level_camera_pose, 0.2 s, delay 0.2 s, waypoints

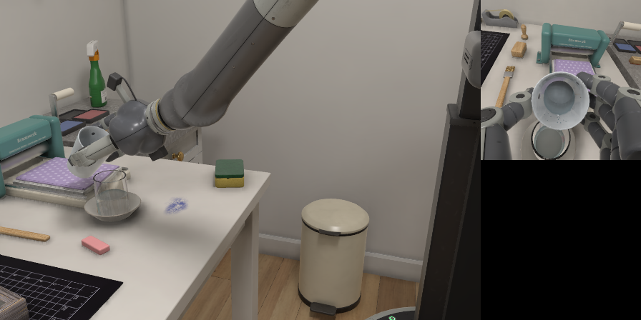R -281 315 857, -79 45 41, 41 -11 91, 61, tips 0 -44 176, 30 29 178, 0 40 178, -30 28 178. Camera 448, 0 37 93, 100 0 0
R430579464421545541541489591061t500500500i500500500m500500500r500500500

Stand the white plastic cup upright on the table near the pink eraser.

R436571455425558533533489594047t500514498i500492498m500492499r500492498
